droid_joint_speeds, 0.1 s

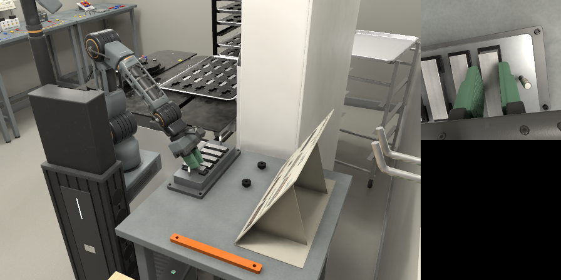R joints 106 -7 137 16 20 -24, -29 -366 980, -5 -52 -86, -99 11 -1, 21. Torso joints 448. Base. Camera -981 -821 1660, 80 34 -49, 37 -93 -3

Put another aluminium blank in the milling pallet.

[-0.03, 0.01, 0.03, -0.11, -0.04, 0.12, 0.90, 0.000, 0.000, 0.000, 0.00]
